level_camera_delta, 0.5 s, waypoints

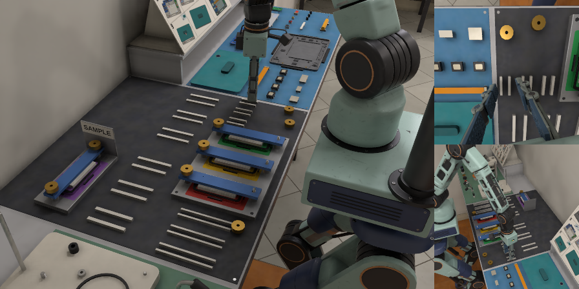R 101 642 1072, 0 100 0, -11 0 -99, 41. Base. Camera 1477, 0 62 79, 100 0 0

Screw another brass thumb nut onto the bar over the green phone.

R500500500500500500500 B430498500
